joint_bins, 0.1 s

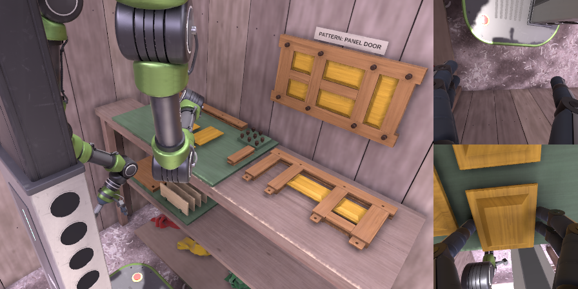R joints -39 8 92 30 -75 129, 418 121 880, 0 -3 -100, -1 -100 3, 80, tips 0 -50 146, 12 48 146, -12 48 146. L joints 0 -20 68 0 -98 0, 110 221 619, -17 0 -98, -98 0 17, 126, tips 0 75 145, 12 -74 147, -12 -74 147. Torso joints 706. Base. Camera -263 -681 1574, 63 56 -54, 69 -73 5

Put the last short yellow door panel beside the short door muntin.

128 128 128 128 128 128 128 128 129 128 128 127 128 128 126 128 128 128 128 128 128 128 255 128 128 128 128 128 128 128 128 128 128 128 128 128
